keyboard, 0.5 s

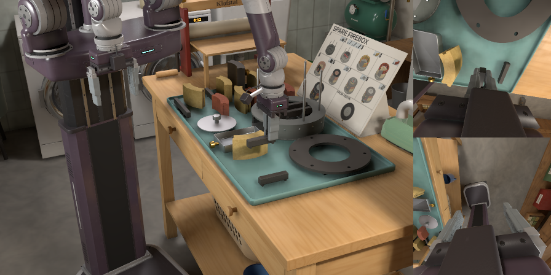R -250 489 1244, 0 100 0, -81 0 -58, 94. L 157 675 1362, 0 100 0, 35 0 -94, 15. Base. Camera 792, -2 45 90, 100 4 0

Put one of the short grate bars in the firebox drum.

L> d3 r52 w8 x15
